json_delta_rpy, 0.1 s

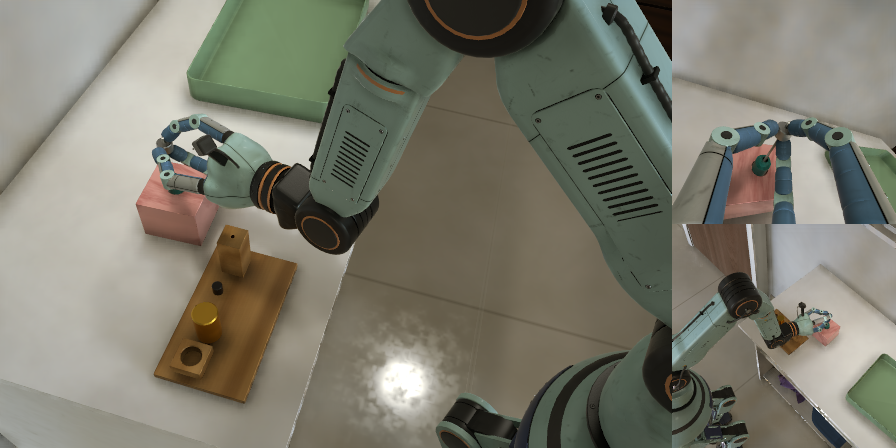R 591 57 155, 98 9 -16, 8 -100 -5, 13, tips 0 -16 146, 13 7 146, -12 6 146. Base. Camera 120 394 733, 32 -51 -80, -81 -59 5

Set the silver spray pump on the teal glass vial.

{"arm": {"position": {"x": -0.1, "y": 0.0, "z": -7.7}, "grip": 0.00}}
